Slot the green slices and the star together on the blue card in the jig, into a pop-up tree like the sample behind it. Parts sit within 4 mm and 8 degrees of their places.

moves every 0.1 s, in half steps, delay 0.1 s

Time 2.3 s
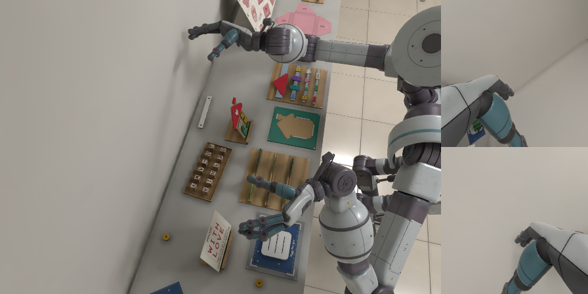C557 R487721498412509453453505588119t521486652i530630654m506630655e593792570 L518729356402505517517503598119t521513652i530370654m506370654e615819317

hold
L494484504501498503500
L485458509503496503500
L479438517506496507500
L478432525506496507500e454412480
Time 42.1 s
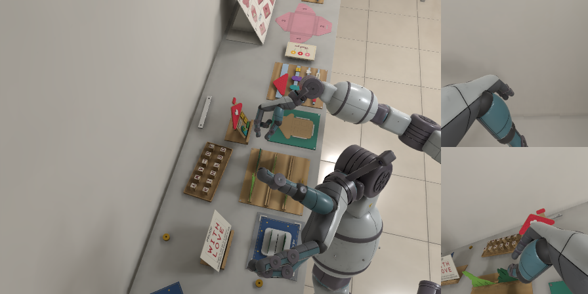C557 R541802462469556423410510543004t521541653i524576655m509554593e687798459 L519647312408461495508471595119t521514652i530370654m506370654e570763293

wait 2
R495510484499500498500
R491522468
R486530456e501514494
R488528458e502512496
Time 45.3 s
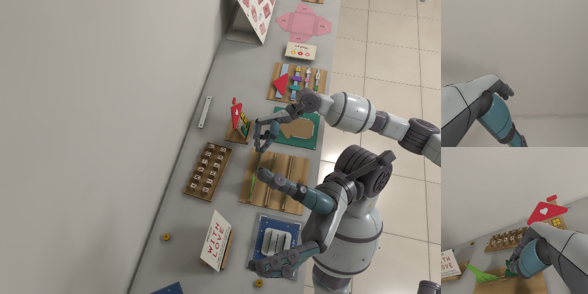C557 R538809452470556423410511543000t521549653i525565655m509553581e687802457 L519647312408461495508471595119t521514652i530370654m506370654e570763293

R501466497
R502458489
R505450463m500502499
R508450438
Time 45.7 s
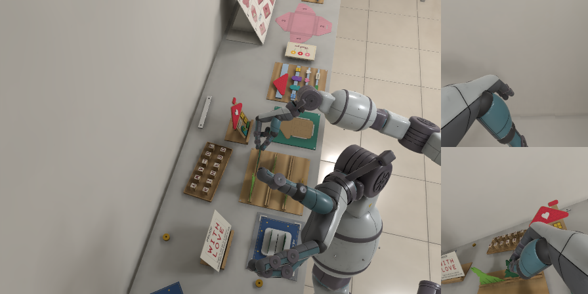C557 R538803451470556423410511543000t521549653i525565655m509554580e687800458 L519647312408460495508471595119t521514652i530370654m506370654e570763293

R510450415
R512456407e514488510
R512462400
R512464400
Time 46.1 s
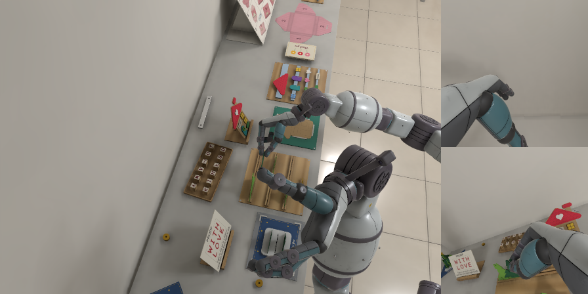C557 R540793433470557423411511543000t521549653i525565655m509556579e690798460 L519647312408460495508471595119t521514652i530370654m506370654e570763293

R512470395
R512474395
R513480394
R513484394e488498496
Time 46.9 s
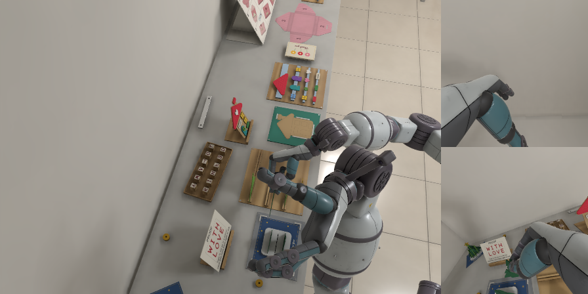C557 R546785390470556423411511543000t521549653i525565655m509556579e685799458 L519647312408460495508471595119t521514652i530370654m506370654e570763293

R512526403500498500500
R510536415
R509544435e490526485
R505548456e500524488
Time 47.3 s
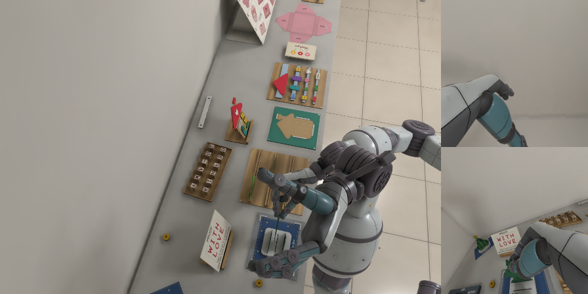C557 R548790373470557423410511543000t521549653i525565655m509556579e682803455 L519647312408461495508470595119t521514652i530370654m506370654e570763293

R504546476
R501536490
R501522497
hold
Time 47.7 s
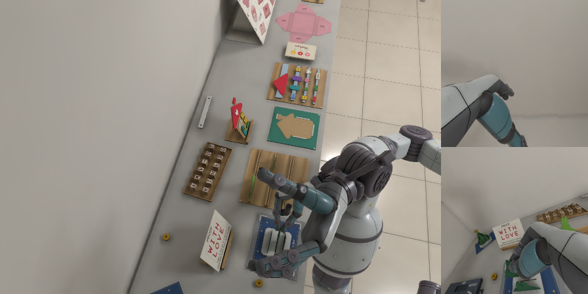C557 R549799367470556423410511543000t521549653i525565655m509556579e682808453 L519647312408461495508471595119t521514652i530370654m506370654e570763293

hold
R500500500
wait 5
R499514498504502500500
R501528497506502498500
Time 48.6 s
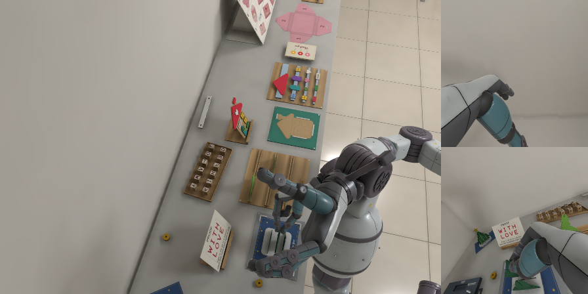C557 R549800367470557423410511543000t521549653i525565655m509556579e682808452 L519647312408460495508471595119t521514652i530370654m506370654e570763293

R500532496506502498500
R498524497504502500500
R499514498
hold
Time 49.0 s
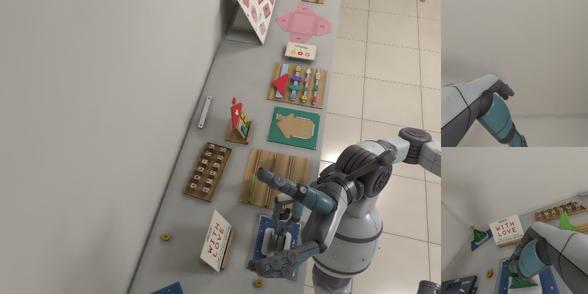C557 R549805366470560426411510544000t521549653i525565655m509556579e682810452 L519647312408461495508471595119t521514652i530370654m506370654e570763293

hold
Rt502513495
hold
hold
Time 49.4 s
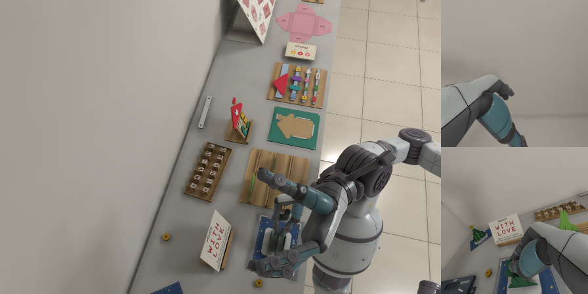C557 R549806366470560426411510545000t521549653i525565655m509556579e682810452 L519647312408460495508471595119t521514652i530370654m506370654e570763293

hold
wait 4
R502502499501502502500
R502504499
R502506499500500500500
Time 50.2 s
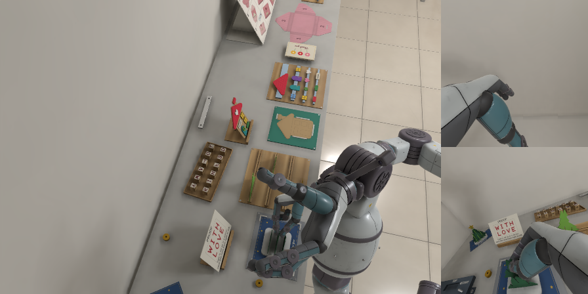C557 R549806366468560426411509545000t521549652i525565655m509556579e683811451 L519647312408461495508471595119t521514652i530370654m506370654e570763293

R500506500
R499510503496500500500
R500512504494500502500
R502512506494500502500
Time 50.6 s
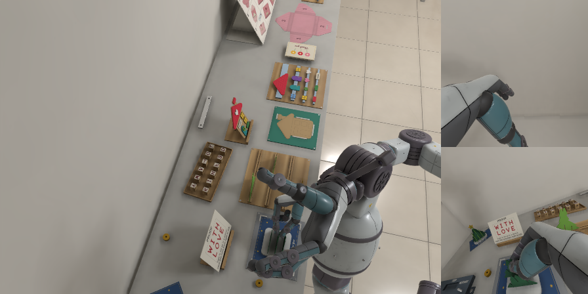C557 R549808367469558425411510545000t521549652i525565655m509556579e684812451 L518647312408461495508471595119t521514652i530370654m506370654e570763293

hold
hold
hold
hold
hold
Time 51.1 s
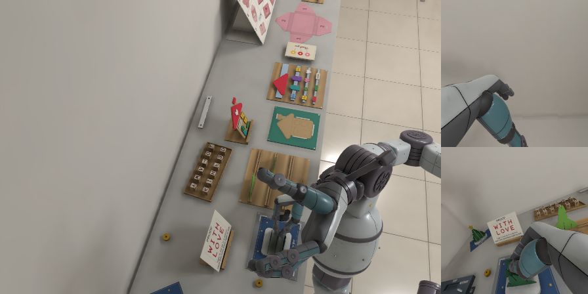C557 R549809367468557424411510545000t521549652i525565655m509556579e685813451 L519647312408461495508471595119t521514652i530370654m506370654e570763293

hold
R500502500t501507498i501494498
Rt499500500i500499500
R500504500t500499500i500501500
hold
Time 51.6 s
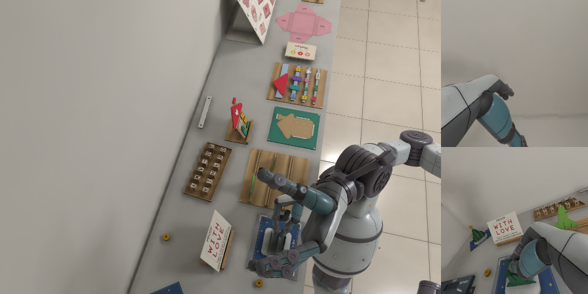C557 R549809367468557424411510545000t521547653i525567655m509556579e685813451 L519647312408461495508471595119t521514652i530370654m506370654e570763293

Rt500499500i500501500
Ri500501500
Rt500495500i499505500m500500501
Rt500493500i499508499m500499506
Ri499507500m500500507
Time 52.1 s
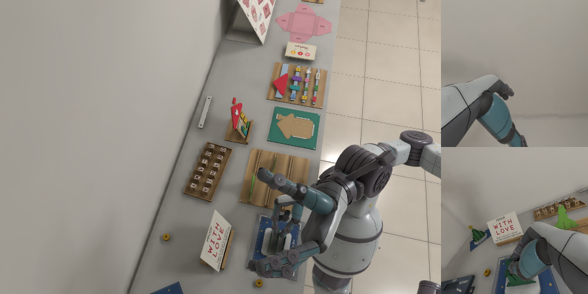C557 R549809367468557424411510545000t521544653i524570655m509556579e685813451 L519647312408461495508471595119t521514652i530370654m506370654e570763293

Rt500498500m500500506
R501498502m500501505
R503490512m500498506e506488510
R507482526e512478519
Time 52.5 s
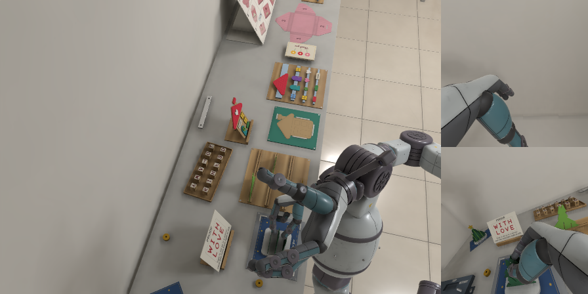C557 R549809367468557424411510545005t521541653i524576655m509556588e685813452 L519647312408461495508471595119t521514652i530370654m506370654e570763293

R512470542506500498500m499499504
R515466554514500496500
R516460563523498495500
R520468568530498491500
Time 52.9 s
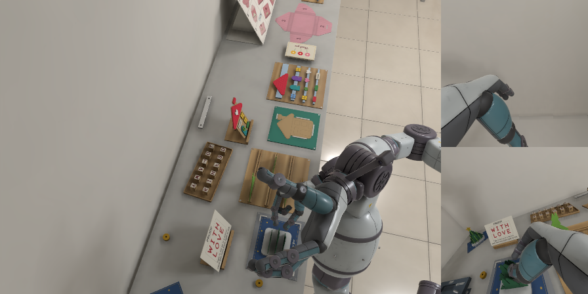C557 R551804375469560427411509545004t521541653i524576655m508554593e688807456 L519647312408460495508471595119t521514652i530370654m506370654e570763293

R521476570534498490500
R520484573536500489500e509438525
R520490573537500491500
R518492574537498491500
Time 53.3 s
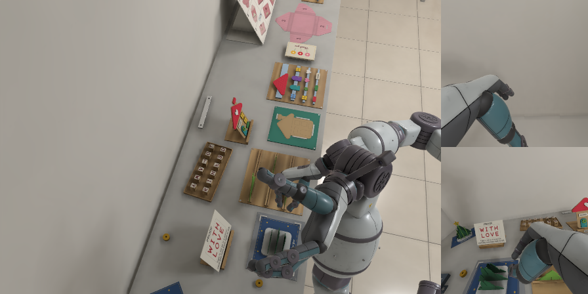C557 R556800391474579444411504546004t521541653i524576655m508554593e691793462 L519647312408460495508471595119t521514652i530370654m506370654e570763293

R519500571536498489500
R519508571536500489500
R517514565534500490500e510466512
R518518558531500490500
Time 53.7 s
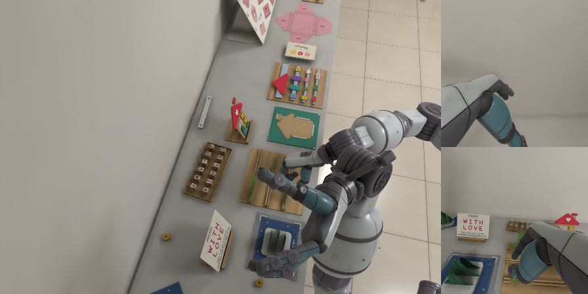C557 R560801407480592465411498546004t521541653i524576655m508554593e693786465 L519647312408460495508471595119t521514652i530370654m506370654e570764293

R513518546526500493500
R509520532520498494500
R504514517
R502506506
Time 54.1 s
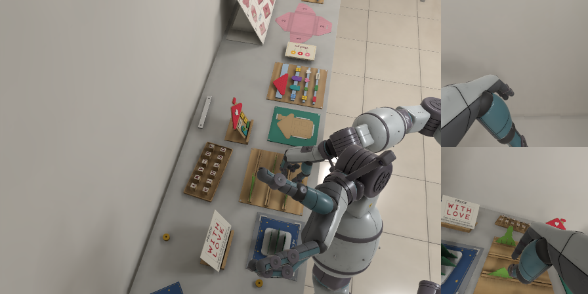C557 R563805416485597481411495544004t521541653i524576655m508554593e695784466 L519647312408460495508471595119t521514652i530370654m506370654e570763293

R500500500502500499500
hold
hold
hold
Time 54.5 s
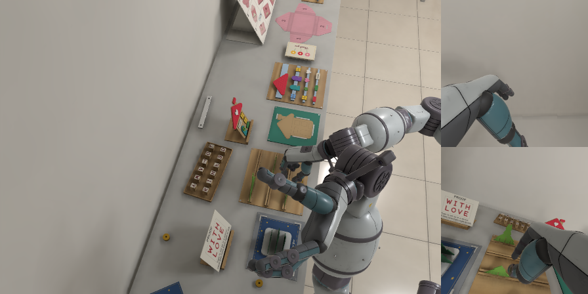C557 R563805417485597482410495544004t521541653i524576655m508554593e694784466 L519647312408460495508471595119t521514652i530370654m506370654e570763293

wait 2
R500522496
R499542491
R499558487
R497552488e505520497
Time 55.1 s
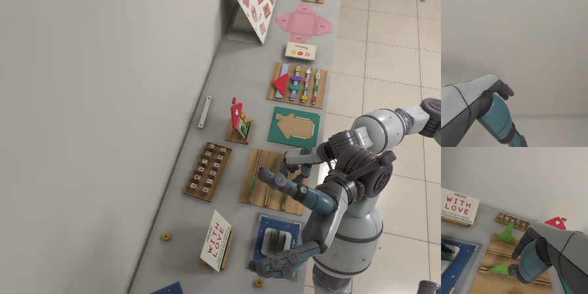C557 R563810415485597482410495544004t521541653i524576655m508554593e695787466 L519647312408461495508471595119t521514652i530370654m506370654e570763293

R498546489
R498530494
R501518494
R501508497
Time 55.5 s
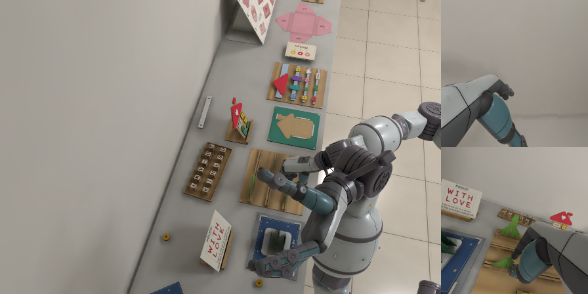C557 R562819413485597482410495544004t521541653i524576655m508554593e695790465 L519647312408461495508471595119t521514652i530370654m506370654e570763293

hold
hold
hold
Rt500502500i500496500
Rt500504500i500495500
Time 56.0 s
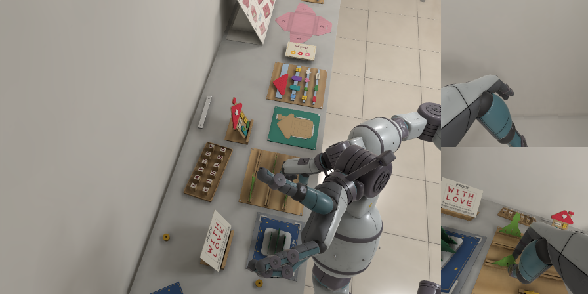C557 R562819413485597482410495544003t521541653i524575655m508554593e695790465 L519647312408461495508471595119t521514652i530370654m506370654e570763293

Ri501495500
Rt500503501i501494500
Rt500503500i501495500
Rt500504500i500495500
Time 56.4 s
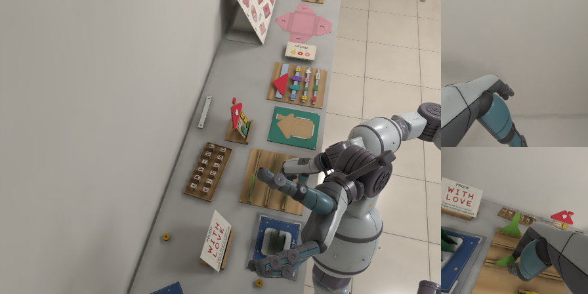C557 R562819413485597482410495544000t521545653i525569655m508554593e695790465 L519647312408461495508471595119t521514652i530370654m506370654e570763293

Rt500505500i500497500
Rt500501500
Rt500504499i501493498m500500499
Rt501509496i502488496m501499496
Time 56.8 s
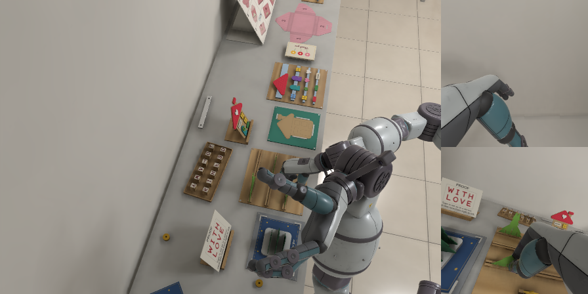C557 R562819413485597482410495544000t521547654i525565655m508554593e695790465 L519647312408460495508471595119t521514652i530370654m506370654e570763293

Rt502514495i503486495
Ri502488495m500500496
Rt502515495i502490496m500500496
Rt501514495i501490496m500500496
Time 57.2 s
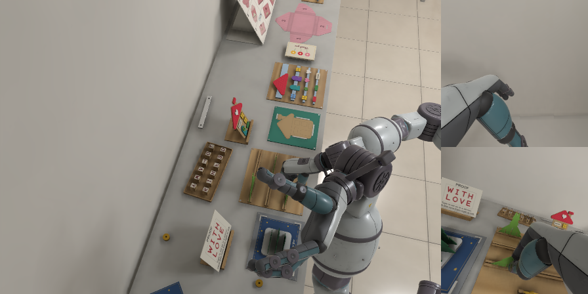C557 R562819413485597482411495544000t521546653i526562654m509554588e695790465 L518647312408461495508471595119t521514652i530370654m506370654e570763293

Rm500500496
hold
Rt502515495m500500496
R502498499
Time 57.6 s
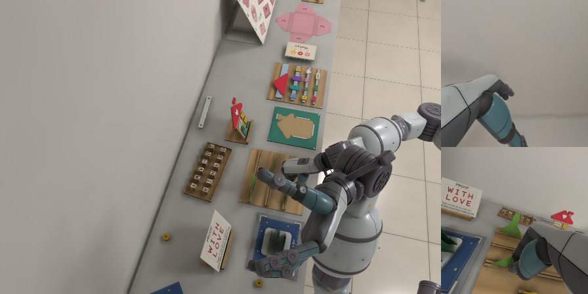C557 R562819413485597482411495544000t521546653i525562654m509554583e695790465 L518647312408461495508471595119t521514652i530370654m506370654e570763293

R502490499i502491496m500500497
R500480500m500501498
R501462497499496503500
R498454494498490501500t502515495m500502498
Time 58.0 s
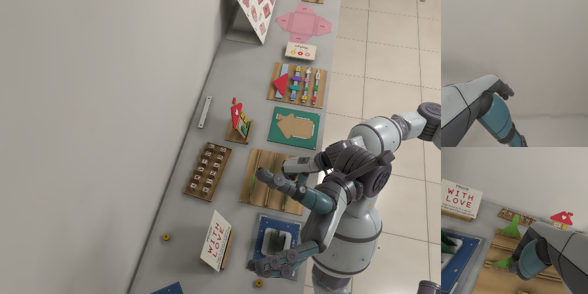C557 R562815413485597482410494544000t521546653i526562654m509555580e695789465 L518647312408461495508471595119t521514652i530370654m506370654e570763293

R494452483500478500500
R486452471500468500500e481474500
R484454463500462500500e477474498
R483458459500460500500
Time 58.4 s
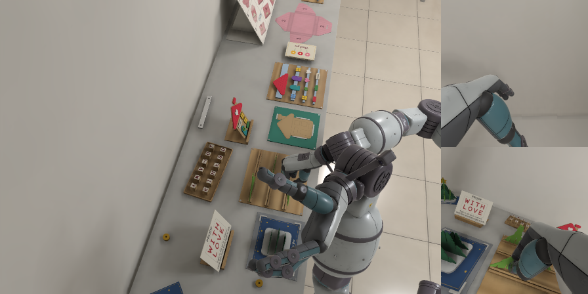C557 R561807409488597479404494529000t521546653i526562654m509556578e693785465 L519647312408461495508471595119t521514652i530370654m506370654e570763293

R482460457500460500500
R482464452498460501500
R480468454498462501500
R481470451499462498500
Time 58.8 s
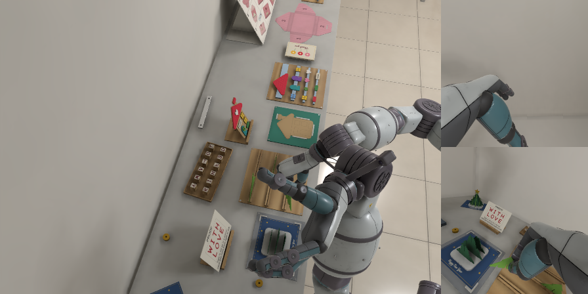C557 R557799399495597477400494498000t521546653i526562654m509556578e684782462 L519647312408461495508471595119t521514652i530370654m506370654e570763293

R479470449500462500500
R478470447500462500500e449486476
R480474446500462500500e447488472
R481476448499462498500e445490469
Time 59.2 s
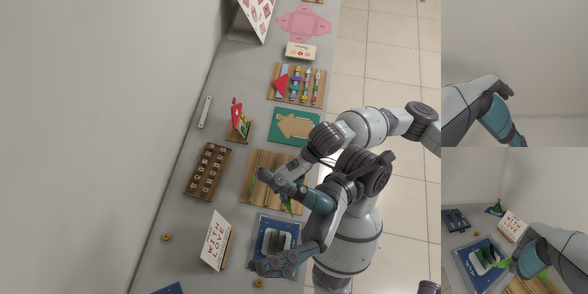C557 R553793390500597477404494474000t521546653i526562654m509556578e676780459 L519647312408461495508471595119t521514652i530370654m506370654e570763293

R480480446497462499500e445494466
R477482446498462501500
R478486443500460500500
R477492441500460500500
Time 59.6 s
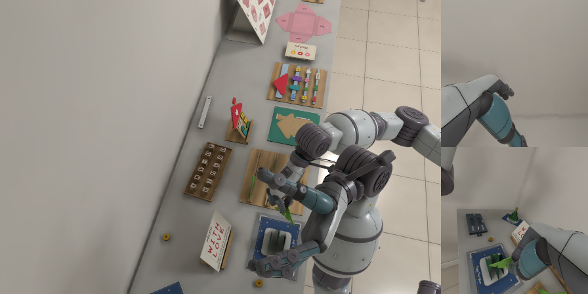C557 R549789379506597477414494449000t521546653i526562654m509556578e665778452 L519647312408461495508471595119t521514652i530370654m506370654e570763293

R477498441500462500500
R478504443500462500500t503515495i500492497
R481514444500462500500
R481526448500462500500
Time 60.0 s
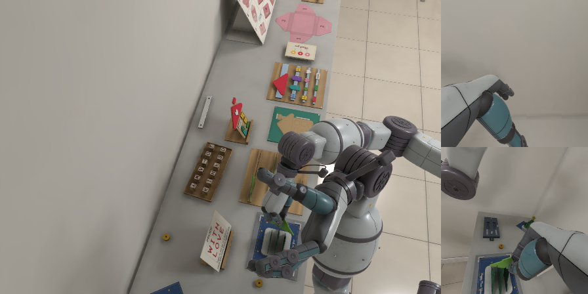C557 R545789367513597480431494427000t521546653i525562654m509556578e652778442 L519647312408461495508470595119t521514652i530370654m506370654e570763293

R485540458500462500500e453506449
R487546468502464499500
R493544481502476499500
R497538492500488500500
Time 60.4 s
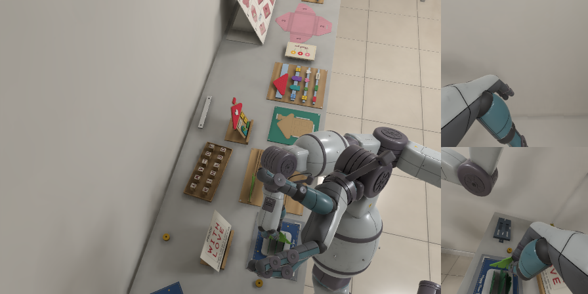C557 R542797359518597484452494412000t521546653i525562654m509556578e642780431 L518647312408461495508470595119t521514652i530370654m506370654e570763293

R500524500
hold
hold
hold
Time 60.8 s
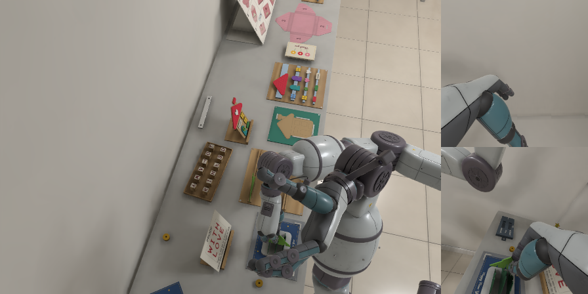C557 R542801359518597484455494411000t521546653i525562654m509556578e641783429 L519647312408460495508471595119t521514652i530370654m506370654e570763293

hold
hold
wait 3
R499500498504500500500t504516494i501493497
R498502497511500495500
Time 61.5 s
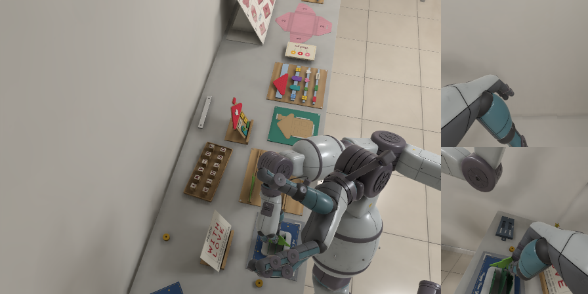C557 R542801359518597484455494411000t521546653i525562654m509556578e641783429 L519647312408461495508471595119t521514652i530370654m506370654e570763293

R497504495511500495500
R498506497508502497500
R500510500
R501510502
